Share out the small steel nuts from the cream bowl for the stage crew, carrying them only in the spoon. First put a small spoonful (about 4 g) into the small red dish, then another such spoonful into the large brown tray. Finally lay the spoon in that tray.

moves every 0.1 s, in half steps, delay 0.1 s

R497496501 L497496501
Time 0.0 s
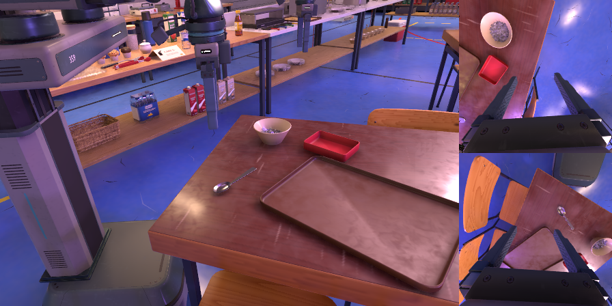C529 R487562398500600499499501600080e465499410 L561562543500600500498500600080e535499543

R500496500 L499496497500502500500
R501496498499502497500 L501496491499506497497
R506496495500504493500 L504496481499514494500
R510496492501506488500 L506496470498524492497
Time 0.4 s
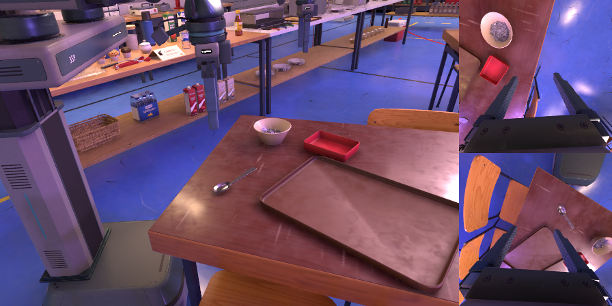C529 R488562398501600499500501600080e465499410 L561562541501600499502500600077e535499542

R514496487499510484500 L508496460500530490500
R519494484498512482500 L510496451498534489497
R522492479498512479500 L507494444498536489500
R524488475499514477500 L505494443496538488497
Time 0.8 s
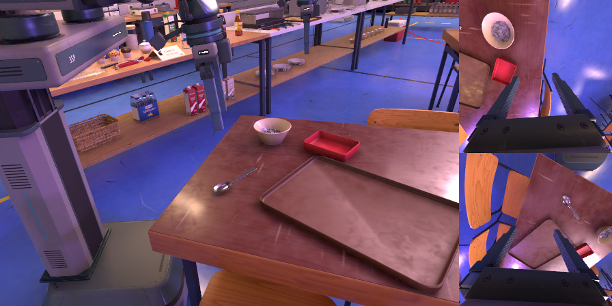C529 R492561395513599498507501600080e462499408 L563561532508600497524501597071e533499536

R523486474497514476500 L503494439496538488500
R522484472497514476500 L502492438494536488497
R519482469497514476500 L499492434494536488500
R517480468496514478500 L495492433492536490497
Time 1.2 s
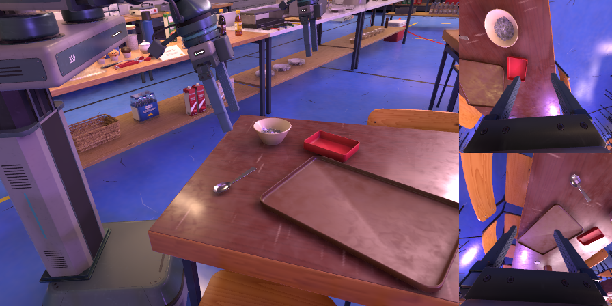C529 R497559389529595495517500598080e458499406 L564561519515598491550500587065e530499528

R517478468494514477500 L491492433492536490500
R515476464493514478500 L487490430491536492497
R515474461493514478500 L484490428491536492500
R512472462493514478500 L480490428491536492500
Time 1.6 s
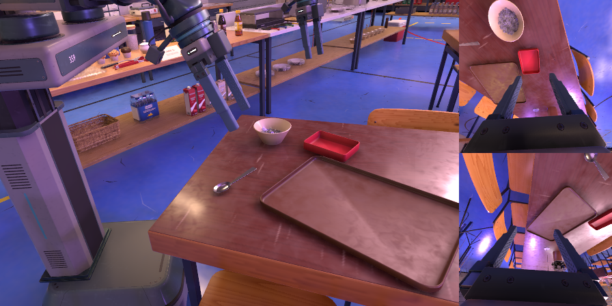C529 R501555381543589487527500596080e453499403 L563559504518597481571500570059e527499520

R508470460492514477500 L475490427488538492500
R507468459492514477500 L472488427488536492495
R504466459490514479500 L468488430489536495500
R502464458490514479500 L462486428489536495497
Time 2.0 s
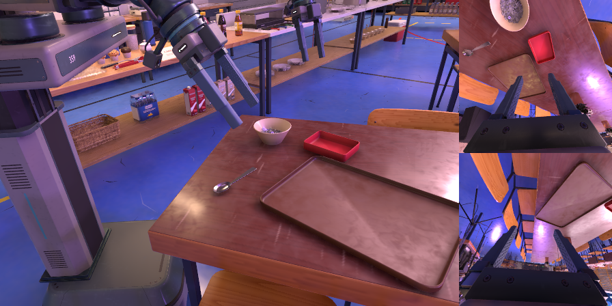C529 R503549372556580477537500593080e449499402 L558558487517594470588500548054e523499513

R500464458490514479500 L459486430488536496500
R496462456490514479500 L455486432488536496497
R495460455489514480500 L451486434488538496500
R492458455488514479500 L443484434487538498497
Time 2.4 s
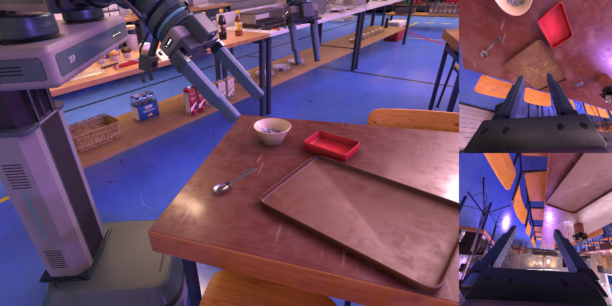C529 R503542363564569466547500588080e444499400 L549556472510590458597500523048e519499506

R489456456488514479500 L441484437487536498500
R486456456488514479500 L439484441488536499497
R484454457486514481500 L434484444487536501500
R479454456486514481500 L432482451489536502497
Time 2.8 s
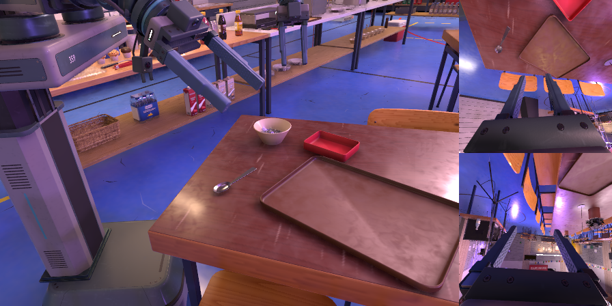C529 R501534353569556454555500583080e440499399 L537553459498586450600500496042e514499499

R478452458486514481500 L430482454489536502500
R475452459486514481500 L428482457488536504497
R472450459484514481500 L422482461488538504500
R470450462484514481500 L421482467487536505497
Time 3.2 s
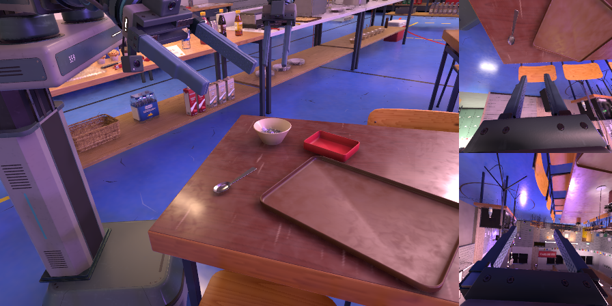C529 R497525343571541442563500577080e436498397 L522550449482582445595500469036e510498493

R466450464483514483500 L420480471488536506500
R465450466484514484500 L419480476490536508500
R469454471486512485500 L423480481491536506500
R473462476489510488500 L429482487491532506497
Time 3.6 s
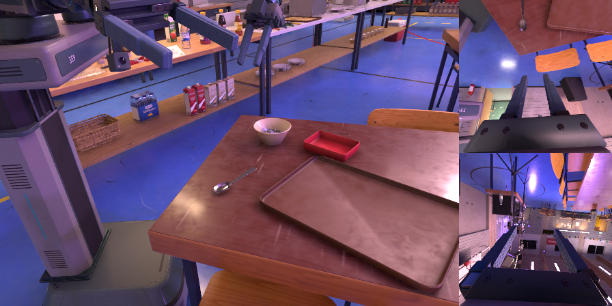C529 R490515336568525432571500571080e431499397 L505547442464576446583500445033e505499487

R477470484491508492500 L444484493494526505500
R484480491493506495500 L462488498495518504500
R491488496 L478490500
R496492499498502499500 L492494502499502502500
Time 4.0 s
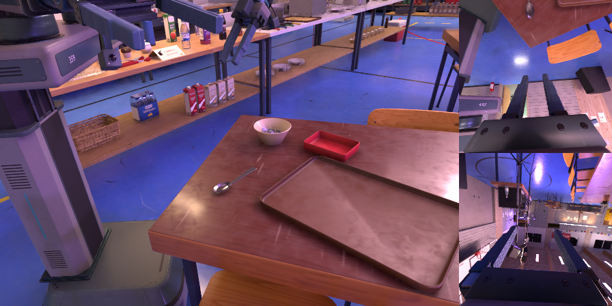C529 R487510332566518427574500567080e429499397 L494544441453572450573500431030e501499483

hold
hold
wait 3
R497496505 L495496504
hold
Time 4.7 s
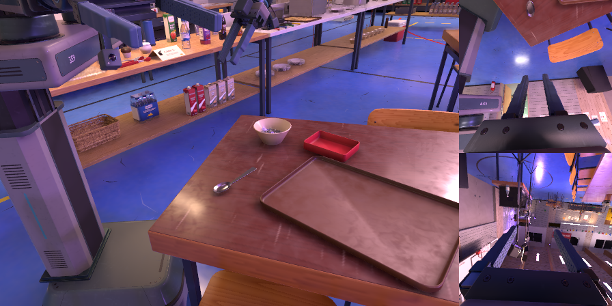C529 R487510332566517427575500567080e429499397 L494544440452572450573500431030e501499483

hold
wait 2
R496498502 L499500502
R496506502e498510499 L499508502e501510498
R498514503e498520499 L499516502e502520501
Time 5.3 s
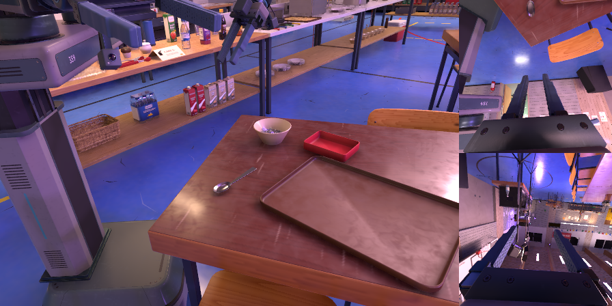C529 R486510332566517427575500567080e429499397 L494544441452572450573500431030e501499483

R499524502e500528500 L498524503e502528501
R499530502e500534500 L498530503e500534500
R497538501e498540499 L497538501e498540499
R498544503e500544500 L499546502e499544497
